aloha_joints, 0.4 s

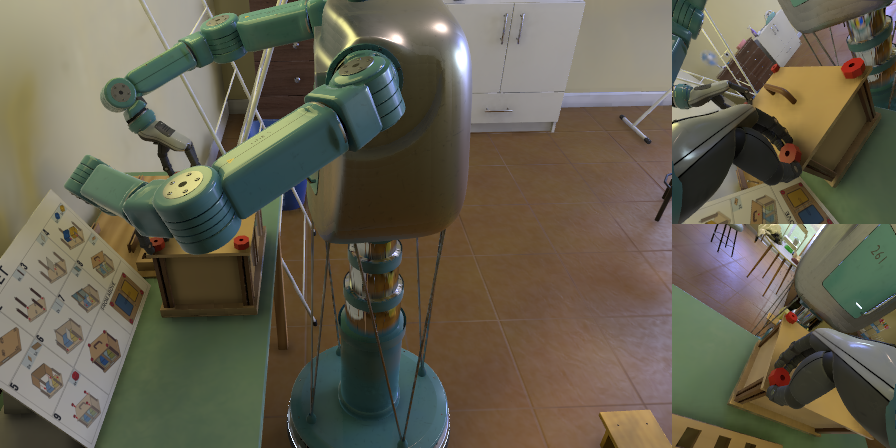R joints 81 17 -95 57 113 -98 -127, 452 -137 928, 0 -1 -100, -98 22 0, 27, tips 15 26 124, 24 67 126, 7 69 126. L joints 74 39 -85 84 110 -65 -72, 451 132 929, 0 0 -100, 29 96 0, 29, tips 15 -25 124, 24 -69 125, 6 -69 125. Torso joints 368. Base. Camera 123 1048 1597, -3 -82 -57, -100 4 -1
[1.288, 0.674, -1.488, 1.470, 1.922, -1.128, -1.256, 0.30, 0.015, -0.025, 0.124, 0.024, -0.069, 0.125, 0.006, -0.069, 0.125, 1.417, 0.294, -1.658, 0.994, 1.976, -1.717, -2.223, 0.28, 0.015, 0.026, 0.124, 0.024, 0.067, 0.126, 0.007, 0.069, 0.126, 0.368, 0.000, 0.000, 0.000]

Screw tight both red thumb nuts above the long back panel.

[1.308, 0.625, -1.506, 1.402, 1.955, -1.208, -1.375, 0.22, 0.015, -0.032, 0.122, 0.023, -0.065, 0.124, 0.006, -0.066, 0.124, 1.406, 0.333, -1.639, 1.020, 2.000, -1.666, -2.127, 0.10, 0.016, 0.036, 0.122, 0.023, 0.060, 0.124, 0.007, 0.062, 0.124, 0.369, 0.000, 0.000, 0.000]
